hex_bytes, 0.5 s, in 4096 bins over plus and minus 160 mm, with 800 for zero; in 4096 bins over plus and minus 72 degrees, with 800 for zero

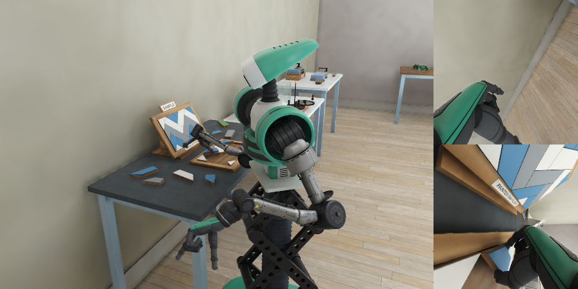R -56 732 1885, 58 79 20, -31 -2 95, 28, tips 15 17 124, 15 75 125, 6 45 63, -10 43 56, -22 41 51. L -78 661 811, -25 76 -60, 92 0 -38, 72, tips 15 12 123, 15 -105 124, 6 -43 74, -10 -40 66, -22 -39 60. Base. Camera 773, -1 35 94, 100 3 0

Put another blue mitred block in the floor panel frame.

8277C18267197FA8B2DD8800800800800800800800800800800800800800800800800800800800800800414800800800800800800800800800800800800800800800800800800
